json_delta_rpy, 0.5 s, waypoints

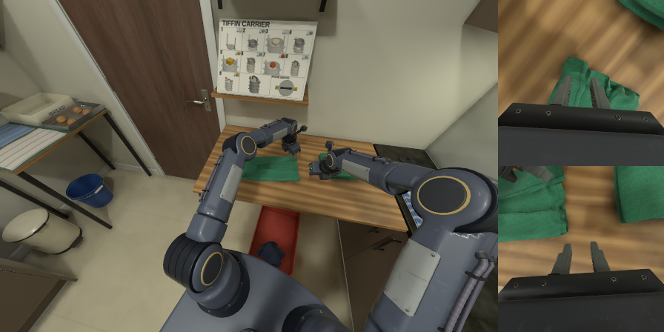R 611 -3 115, 38 19 -90, 45 -89 0, 31. L 737 140 60, 25 -21 -94, -62 -78 1, 30. Base. Head 29 49. Camera 43 38 719, 58 32 -75, 48 -88 0

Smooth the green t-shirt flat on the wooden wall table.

{"right": {"position": {"x": -2.7, "y": -4.0, "z": 0.1}}, "left": {"position": {"x": 16.5, "y": -14.2, "z": -17.5}, "rotation": {"roll": -0.4, "pitch": -1.0, "yaw": -0.6}}, "base": {"forward": 0.1, "left": 0.0, "turn_left": 0.0}, "head": {"pan": 0.1, "tilt": 0.0}}
